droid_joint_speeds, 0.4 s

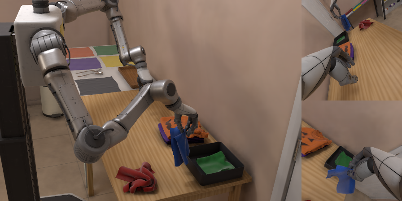R joints 16 52 -23 122 34 -77 38, 588 -334 1007, 0 0 -100, 99 12 0, 0, tips 18 45 133, 25 60 134, 7 62 135, -11 57 132. L joints 83 62 -129 111 30 3 39, 538 199 923, 0 0 -100, -26 96 0, 35, tips 14 -25 134, 25 -77 135, 6 -76 135, -12 -77 131. Torso joints 850. Base. Camera 141 -1490 1747, 23 87 -44, 97 -23 4

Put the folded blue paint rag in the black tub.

[-0.07, -0.07, -0.06, -0.11, -0.11, 0.13, -0.04, 1.00, 0.000, 0.000, 0.000, 0.000, 0.000, 0.000, 0.000, 0.000, 0.000, 0.000, 0.000, 0.000, 0.00, 0.00, 0.00, 0.00, 0.00, 0.00, 0.00, 0.66, 0.000, 0.000, 0.000, 0.000, 0.000, 0.000, 0.000, 0.000, 0.000, 0.000, 0.000, 0.000, 0.000, 0.000, 0.000, 0.000]
